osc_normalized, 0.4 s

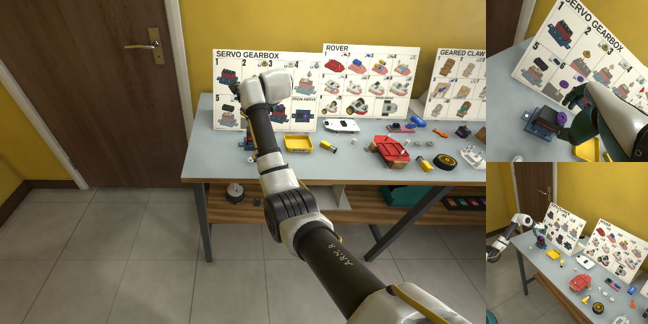R 705 -345 923, 10 -1 -99, 92 -38 10, 40, tips 15 19 124, 24 75 125, 6 74 125, -10 40 66, -21 39 59. Base. Head -22 38. Camera 130 -36 1353, 65 -29 -70, -37 -93 4

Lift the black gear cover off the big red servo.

[0.059, 0.014, -0.162, 0.018, 0.130, -0.015, 0.15, 0.000, 0.000, 0.000, 0.000, 0.000, 0.000, 0.000, 0.000, 0.000, 0.000, 0.000, 0.000, 0.000, 0.000, 0.000, 0.000, 0.000, 0.000, 0.000, 0.000]
